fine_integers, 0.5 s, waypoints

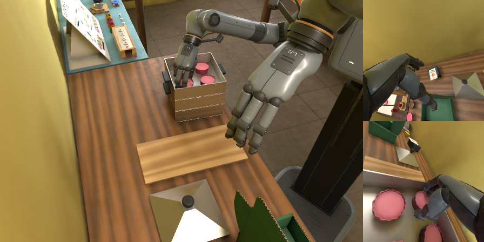R 337 -515 145, 12 1 -99, 93 36 12, 49, tips 18 14 124, 27 80 125, 6 79 125, -13 42 57. L 601 -79 471, 0 0 -100, -100 0 0, 96, tips 17 13 122, 29 -106 123, 6 -107 125, -18 -107 121. Base. Camera 948 88 840, -48 -49 -72, -72 70 0
33694,-51479,14547,17238,25068,1161,4874,1762,1417,12366,2653,7967,12487,560,7914,12460,-1348,4209,5701,60150,-7863,47108,22216,-22212,-6,9600,1684,1265,12195,2906,-10598,12349,560,-10691,12459,-1799,-10702,12099,0,0,0

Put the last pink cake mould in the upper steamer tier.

33703,-51482,14486,17228,25063,1177,5513,1719,1043,12372,2665,8351,12499,560,8305,12497,-1331,4175,5717,60154,-7948,47134,22223,-22204,-16,9600,1684,1264,12196,2906,-10598,12349,560,-10690,12459,-1799,-10702,12099,16,-10,3
